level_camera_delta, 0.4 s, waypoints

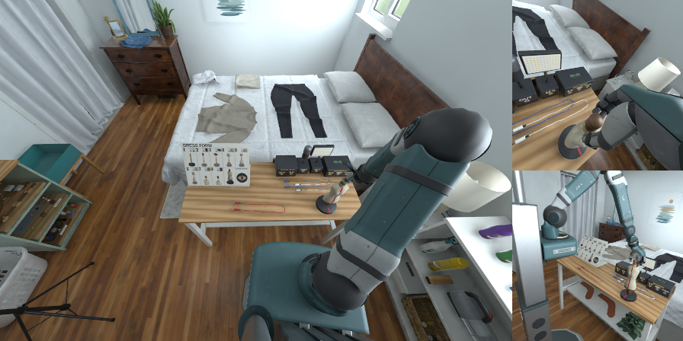R 444 728 452, -29 95 12, 84 19 50, 39, tips 15 20 124, 21 73 125, 4 74 125. Base. Head 7 55. Camera 1019, 0 81 58, 100 0 0

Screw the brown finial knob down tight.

R498497501480430470501t500500500i500500500m500500500 B500500500
